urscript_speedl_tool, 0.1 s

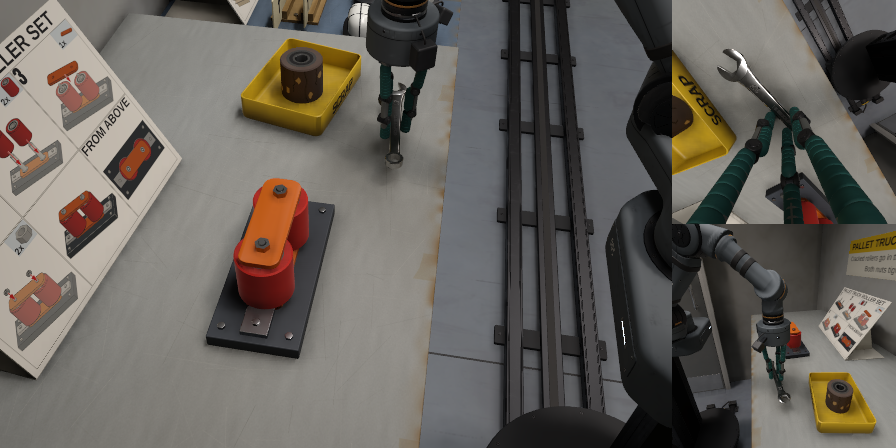R 97 702 877, -1 100 0, 100 1 -7, 27. Base. Camera 757, 1 73 68, 100 -1 0

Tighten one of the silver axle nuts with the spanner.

speedl(in_tool([-0.217, -0.041, -0.107, 0.00, 0.01, -0.70]), a=5)
rq_move(228)
set_base([0.000, 0.000, 0.00])
